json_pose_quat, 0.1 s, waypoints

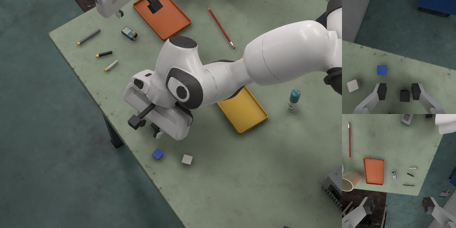R 450 -338 263, 1 1 -100, 100 2 1, 80. L 609 -115 75, 53 6 -85, 12 -99 0, 42. Camera 957 442 1452, -27 -36 -89, -73 68 -5
{"right": {"position": [0.450, -0.338, 0.263], "rotation": [0.000, -0.700, -0.714, -0.009], "gripper": 0.080}, "left": {"position": [0.609, -0.115, 0.075], "rotation": [0.017, -0.960, -0.055, -0.275], "gripper": 0.042}}

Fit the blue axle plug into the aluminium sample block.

{"right": {"position": [0.449, -0.338, 0.263]}, "left": {"position": [0.611, -0.107, 0.074], "rotation": [0.016, -0.960, -0.051, -0.275]}}
